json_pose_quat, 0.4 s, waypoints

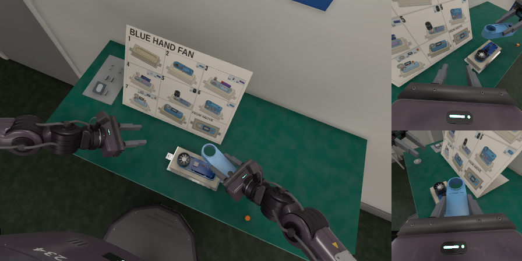R 424 -137 120, 37 73 -57, 89 -45 1, 49. L 404 133 131, 55 -57 -61, -72 -69 0, 43. Base. Camera 227 -87 776, 38 9 -92, 38 -92 6
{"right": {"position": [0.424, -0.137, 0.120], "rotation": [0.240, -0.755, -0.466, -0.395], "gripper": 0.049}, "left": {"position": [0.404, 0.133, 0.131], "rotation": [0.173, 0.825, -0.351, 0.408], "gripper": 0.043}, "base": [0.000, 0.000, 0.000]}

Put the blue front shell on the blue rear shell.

{"right": {"position": [0.409, -0.081, 0.131], "rotation": [0.312, -0.650, -0.605, -0.338], "gripper": 0.043}, "left": {"rotation": [0.173, 0.824, -0.351, 0.409]}}
